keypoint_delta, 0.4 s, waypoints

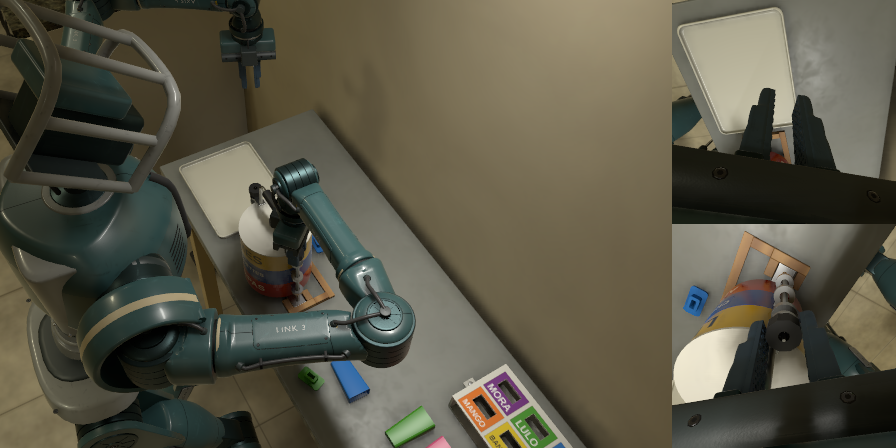R -31 1030 707, 0 100 0, -33 0 -94, 27. L -146 967 1113, 0 100 0, 99 0 14, 16. Base. Camera 1214, 3 80 60, 100 -4 0

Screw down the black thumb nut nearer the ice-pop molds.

R500500500521500468479500532 L500500500
